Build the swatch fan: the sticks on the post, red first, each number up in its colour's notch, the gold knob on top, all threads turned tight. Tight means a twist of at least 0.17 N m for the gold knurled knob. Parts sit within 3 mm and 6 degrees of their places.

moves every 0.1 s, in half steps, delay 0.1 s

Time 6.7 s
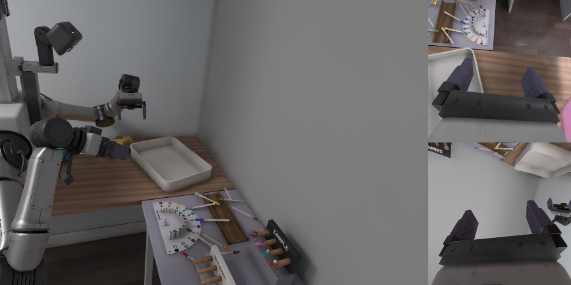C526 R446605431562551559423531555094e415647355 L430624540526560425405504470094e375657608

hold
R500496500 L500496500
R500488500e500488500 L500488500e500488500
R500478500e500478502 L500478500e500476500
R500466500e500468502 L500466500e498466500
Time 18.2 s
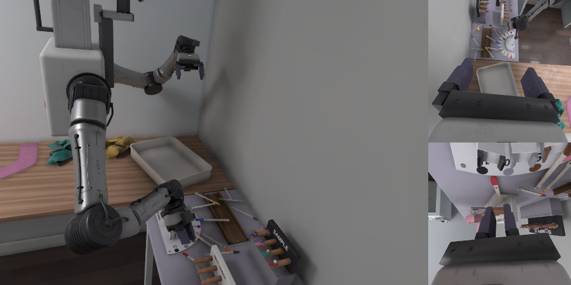C526 R508685431549576457561505579019e450629380 L488577563526560424405504470094e433610631

Re539464496
Re537466497
Re535468499
Re532470501
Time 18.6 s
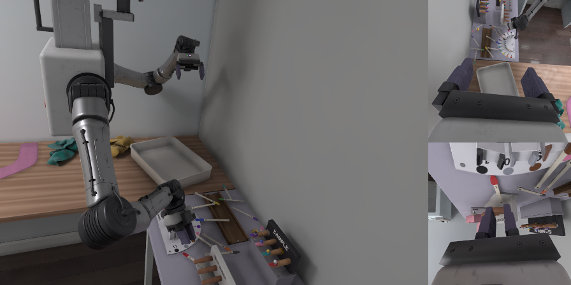C526 R508685431549576457561505579019e459621379 L488577563526560424405504470094e433610631

Re524478501
hold
hold
hold
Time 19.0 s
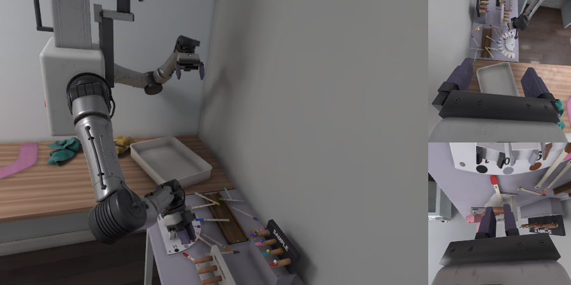C526 R508685431549576457561505579019e464617379 L489577563526560424405504470094e433610631

R503510496
R507522491498500500500
R512536484
R517546482
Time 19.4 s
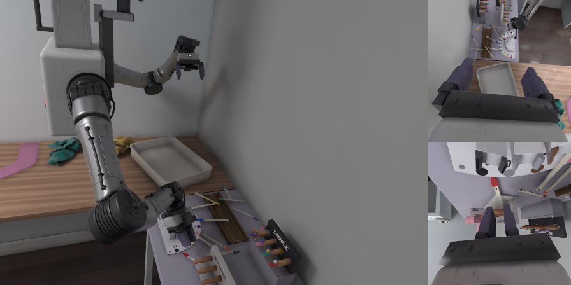C526 R509687430549576457561506579019e464617379 L488577563526560424405504470094e433610631

R517544482500500502500
R512534486
R507520491
R503510496
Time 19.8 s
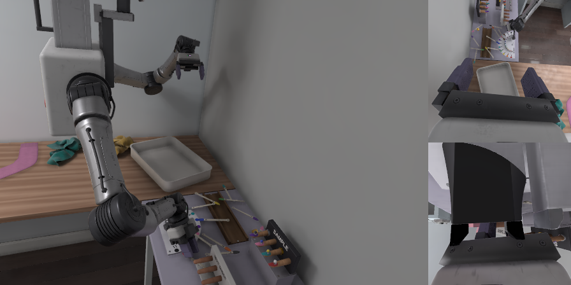C526 R512696426548576456561507579019e463620381 L488577563526560424405504470094e433610631

hold
hold
R500500500500500500482
hold
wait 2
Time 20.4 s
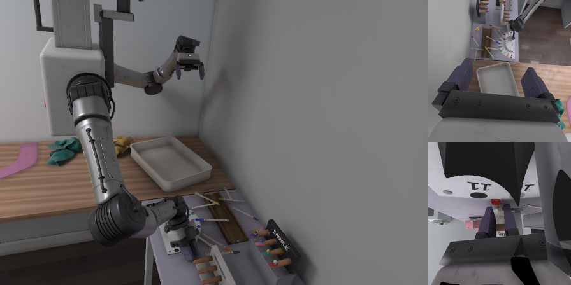C526 R513697426548576456561507579019e463621381 L488577563526560424405504470094e433610631

hold
hold
hold
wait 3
R494500497
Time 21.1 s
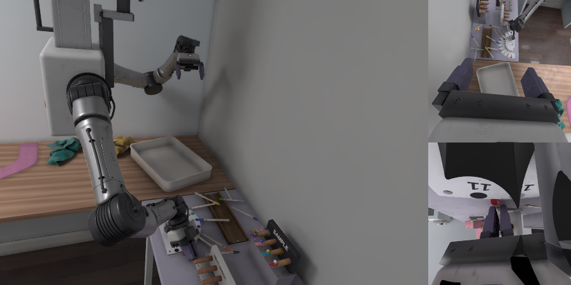C526 R513697426548576456561507579007e463621381 L488577563526560424405504470094e433610631

R485498492
R472498482
R463500476
R459500474
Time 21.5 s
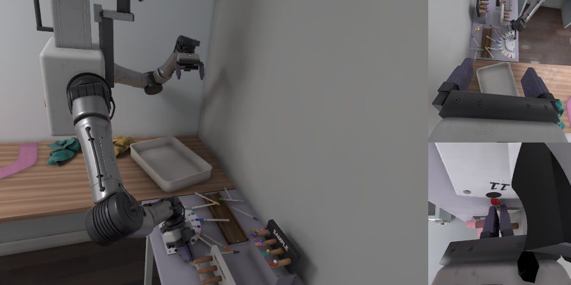C526 R509697423549576456561507579007e462619379 L488577563526560424405504470094e433610631

R457498476
R457498476
R459500476
R467500479
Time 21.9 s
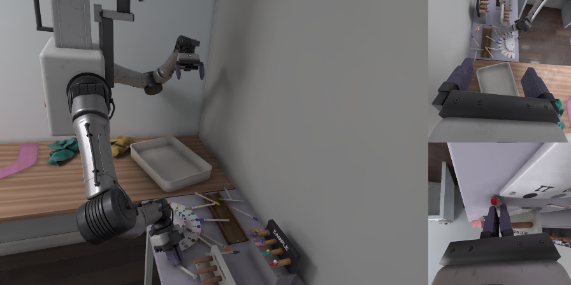C526 R499697418549576457561506579007e459614375 L488577563526560424405504470094e433610631

R476498486
R489486494
R495472503
R494448527500508500500
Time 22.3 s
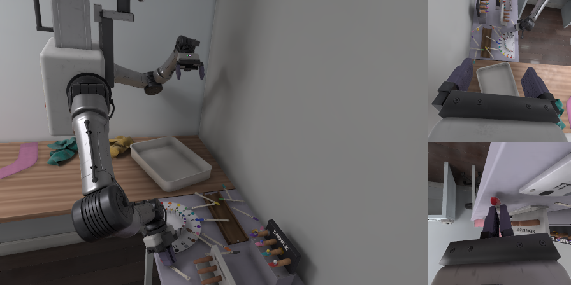C526 R495695415548576457561507579007e458610373 L488577563526560424405504470094e433610631

R486432557502516500500
R477446592506524503500
R472468609506530503500
R477486588504524503500
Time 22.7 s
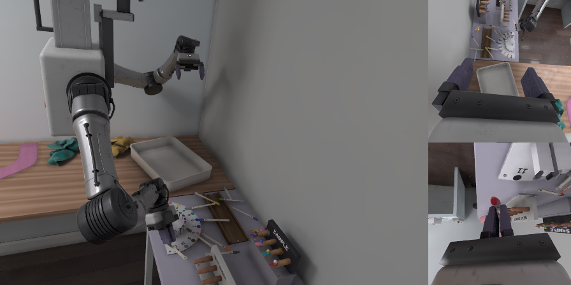C526 R491683429541578453571505570007e460613375 L489577563526560424405504470094e433610631

R488494557502514500500
R493498535502510500500
R491498533502510500500
R491500537502510500500e528518530
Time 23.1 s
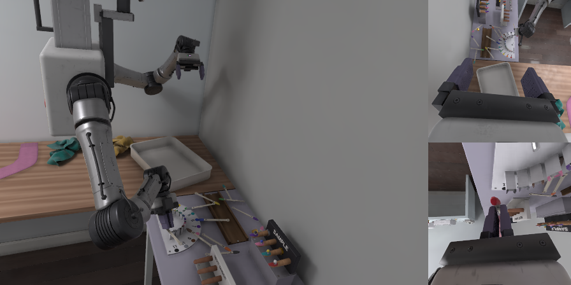C526 R488682441535579450579504562007e461628385 L489577563526560424405504470094e433610631

R490500539504508501500e562490535
R493498535502510500500e587468541
R490496539502512500500e596462552
R487496549504514501500e592468564
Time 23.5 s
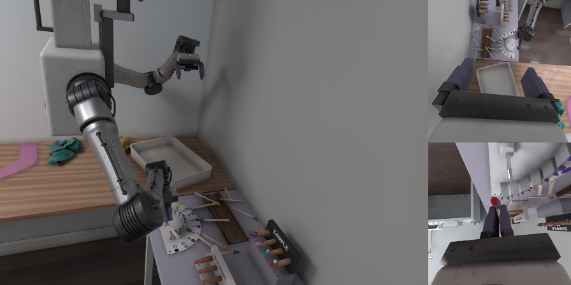C526 R486681450532579448583503556007e472628393 L489577563526560424405504470094e433610631

R486498555504516503500e579478572
R486498555502516502500e564486574
R483498564504518501500e557494583
R475500589506524501500e554506605
